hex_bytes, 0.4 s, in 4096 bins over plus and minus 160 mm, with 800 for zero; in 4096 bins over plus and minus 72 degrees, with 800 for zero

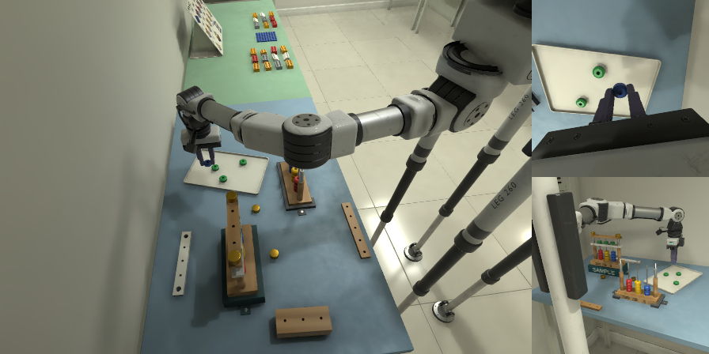R -212 643 651, -1 100 1, -99 -1 -13, 24. Base. Camera 1521, -3 75 67, 100 4 0

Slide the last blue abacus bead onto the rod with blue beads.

88C3D5626800800800D1F800800800
